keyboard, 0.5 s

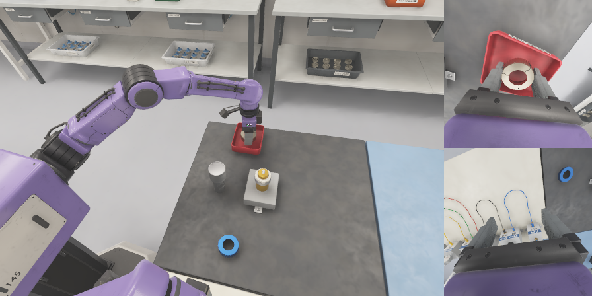R -78 449 23, 0 100 0, 33 0 94, 94. L 51 723 664, -1 100 0, 3 0 100, 59. Base. Camera 756, -5 76 64, 100 7 0

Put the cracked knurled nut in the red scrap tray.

L> f8 x10
